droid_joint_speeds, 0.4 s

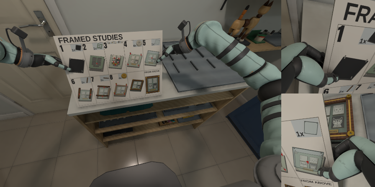R joints 61 67 -34 96 117 -77 95, 570 -191 158, -18 81 -56, 87 -14 -47, 1, tips 12 29 105, 19 42 105, 6 43 104. L joints 69 74 -47 97 121 -66 91, 568 191 159, -18 -81 -56, -87 -14 48, 1, tips 12 -29 105, 20 -43 104, 4 -43 105. Torso joints 199. Base. Head -12 42. Camera 167 -17 461, 59 -15 -80, -20 -98 4

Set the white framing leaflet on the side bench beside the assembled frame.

[0.00, 0.00, 0.00, 0.00, 0.00, 0.00, 0.00, 0.74, 0.002, -0.030, 0.001, 0.000, 0.041, 0.002, 0.000, 0.031, 0.003, 0.00, 0.00, 0.00, 0.01, 0.00, 0.00, 0.00, 0.73, 0.000, 0.030, -0.002, 0.003, -0.033, 0.001, 0.000, -0.033, 0.000, 0.000, 0.000, 0.000, 0.000, 0.00, 0.00]
